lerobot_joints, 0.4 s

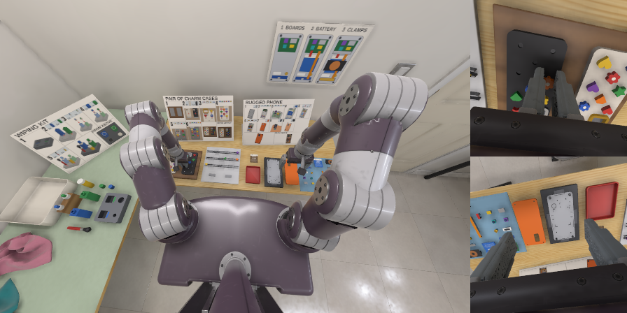R joints 11 11 33 119 0 18 -11, 336 -241 1050, 0 0 -100, 0 100 0, 94. L joints 23 60 24 87 1 9 -25, 405 336 852, 0 0 -100, 1 100 0, 15. Torso joints 851. Base. Camera 8 4 1709, 48 3 -88, 6 -100 0
{"right_j1.pos": 10.9, "right_j2.pos": 10.9, "right_j3.pos": 32.5, "right_j4.pos": 119.0, "right_j5.pos": 0.1, "right_j6.pos": 17.6, "right_j7.pos": -11.0, "right_grip.pos": 100, "left_j1.pos": 23.3, "left_j2.pos": 59.5, "left_j3.pos": 24.2, "left_j4.pos": 87.5, "left_j5.pos": 1.3, "left_j6.pos": 8.9, "left_j7.pos": -25.4, "left_grip.pos": 16, "t1.pos": 851.2, "forward.pos": 0.0, "left.pos": 0.0, "turn_left.pos": 0.0}

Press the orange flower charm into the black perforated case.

{"right_j1.pos": 10.9, "right_j2.pos": 11.0, "right_j3.pos": 32.5, "right_j4.pos": 119.0, "right_j5.pos": 0.0, "right_j6.pos": 17.6, "right_j7.pos": -10.9, "right_grip.pos": 100, "left_j1.pos": 23.2, "left_j2.pos": 61.9, "left_j3.pos": 24.2, "left_j4.pos": 85.6, "left_j5.pos": 1.4, "left_j6.pos": 8.4, "left_j7.pos": -25.5, "left_grip.pos": 0, "t1.pos": 851.2, "forward.pos": 0.0, "left.pos": 0.0, "turn_left.pos": 0.0}
